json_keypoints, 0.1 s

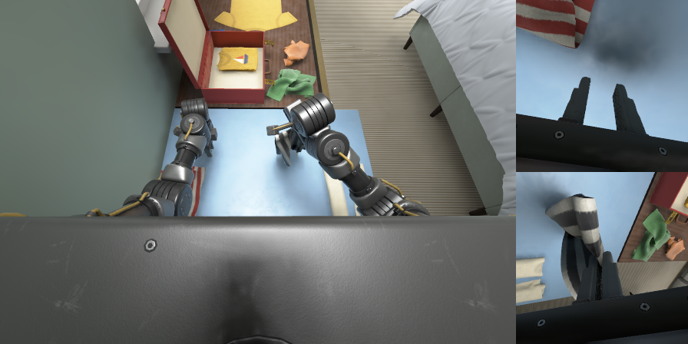R 507 -117 1070, 49 0 -87, 76 50 42, 4. L 537 193 872, -13 -3 -99, 99 -2 -13, 30. Base. Head 0 66. Camera 110 0 1618, 41 0 -91, 0 -100 0
{"right": {"points": [448.8, -117.2, 1174.5, 498.4, -123.0, 1064.8, 516.2, -111.2, 1074.7]}, "left": {"points": [553.2, 196.9, 990.4, 561.8, 192.4, 868.2, 512.4, 193.3, 874.9]}, "base": [0.0, 0.0, 0.000], "head": [-0.002, 1.153]}

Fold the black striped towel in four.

{"right": {"points": [459.9, -123.6, 1175.4, 506.3, -127.0, 1064.0, 527.0, -117.5, 1075.3]}, "left": {"points": [553.1, 197.0, 990.4, 561.7, 192.5, 868.2, 512.3, 193.4, 874.9]}, "base": [-0.1, 0.0, 0.000]}
